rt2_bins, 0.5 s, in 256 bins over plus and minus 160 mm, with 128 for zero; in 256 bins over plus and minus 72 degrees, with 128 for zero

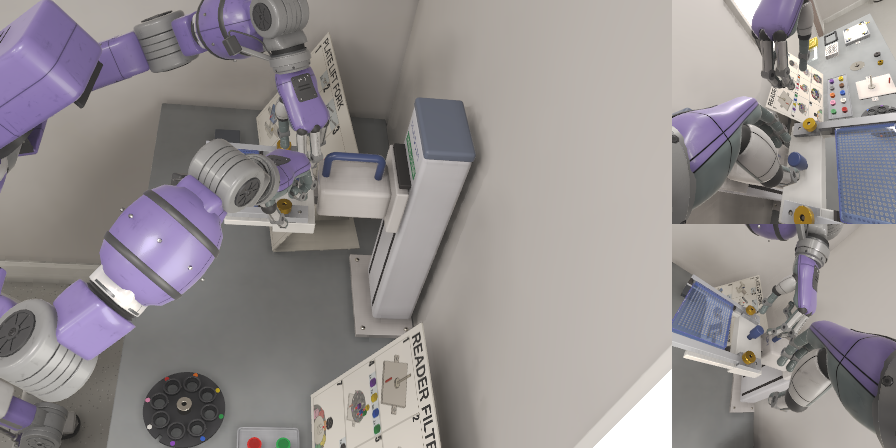R 580 -100 1223, 32 4 -95, 41 89 18, 38, tips 15 20 124, 24 73 125, 6 74 125, -10 40 66. L 590 40 1199, 0 0 -100, -50 87 0, 38, tips 15 -21 125, 24 -73 126, 6 -74 125, -10 -40 66. Base. Camera 503 -811 2026, 14 64 -76, 99 -5 14

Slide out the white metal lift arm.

0 127 126 128 128 129 127 153 128 128 128 128 128 128 128 128 128 128 128 128 129 126 105 128 128 128 191 128 120 128 128 135 128 128 135 128 128 128 128 128 128 128
